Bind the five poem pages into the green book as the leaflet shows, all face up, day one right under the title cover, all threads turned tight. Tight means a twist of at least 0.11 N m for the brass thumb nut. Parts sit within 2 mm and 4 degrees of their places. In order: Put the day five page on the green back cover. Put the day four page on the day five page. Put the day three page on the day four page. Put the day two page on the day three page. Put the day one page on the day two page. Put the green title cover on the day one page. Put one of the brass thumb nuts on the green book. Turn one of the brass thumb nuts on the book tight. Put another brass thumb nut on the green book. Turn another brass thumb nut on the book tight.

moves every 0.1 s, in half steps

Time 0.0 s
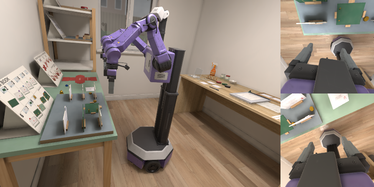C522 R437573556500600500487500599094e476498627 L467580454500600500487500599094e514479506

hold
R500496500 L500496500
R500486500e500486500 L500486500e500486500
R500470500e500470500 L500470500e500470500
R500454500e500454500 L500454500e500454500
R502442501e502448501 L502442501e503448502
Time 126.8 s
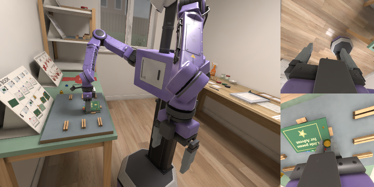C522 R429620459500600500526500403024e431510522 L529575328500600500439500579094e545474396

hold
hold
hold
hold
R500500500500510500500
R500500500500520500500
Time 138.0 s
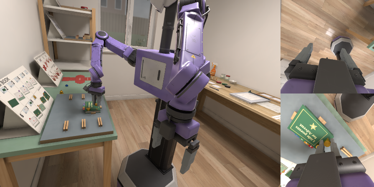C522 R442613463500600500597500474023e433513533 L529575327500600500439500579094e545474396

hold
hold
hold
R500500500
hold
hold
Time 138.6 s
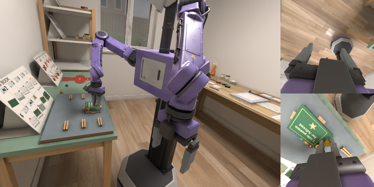C522 R442613463500600500597500474023e433513533 L529575328500600500439500579094e545474396

R500506500
R500512500
R500522500e493512487
R500526500e492516490
R500526500500502502500
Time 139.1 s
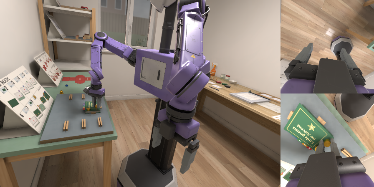C522 R442617463500600500597500474023e432514532 L529575327500600500439500579094e545474396

R500518500
R500512500
R500510500500500500500
R500508500
R500506500
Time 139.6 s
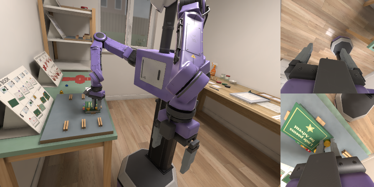C522 R442619463499600500596501473023e431515530 L530575327500600500439500579094e545474396

R500504500
hold
hold
R500504500500546500500
R498504500500592500500e502488489
R498504500500626500500
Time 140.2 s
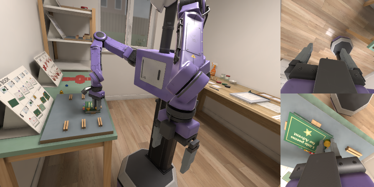C522 R442619463499600500583501444023e431514529 L530575328500600500439500579094e545474396

R498504500500634500500
R498504500498636500500e504478483
R498504500498636500500
R498504502498636500500
R498504502500638500500e509474475
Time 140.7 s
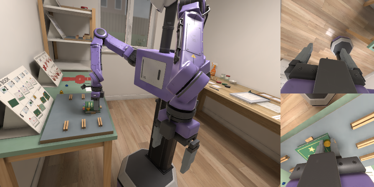C522 R442619463499600500494500400023e432508524 L530575328500600500439500579094e545474396

R500504502500638500500
R500504500500638500500e510474471
R500504500500636500500
R500504500500636500500
R500504500500636500500e516468462
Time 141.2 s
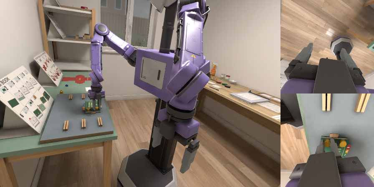C522 R442619463500600500411500455023e435502518 L530575328500600500439500579094e545474396

R500504500500636500500
R500504500498636500500e521468456
R500504500498636500500
R500504500500638500500e531466444
R500506500500638500500
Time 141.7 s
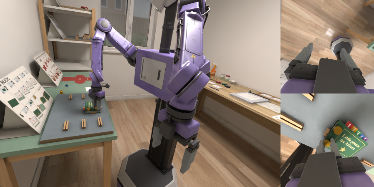C522 R442619463500600500416500555023e440494508 L530575328500600500439500579094e545474396

R500506500500638500500e537470436
R500506500500636500500
R500506500500636500500
R500506500500636500500
R500506500500636500500e539486444
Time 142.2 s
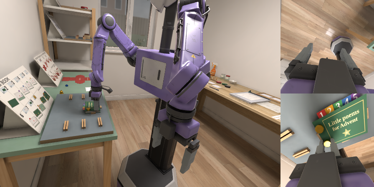C522 R442619463500600500505500600023e449487495 L530575328500600500439500579094e545474396

R500506500500636500500
R500506500500638500500
R500506500500638500500
R500506500500638502500e526498459
R500506500500634502500
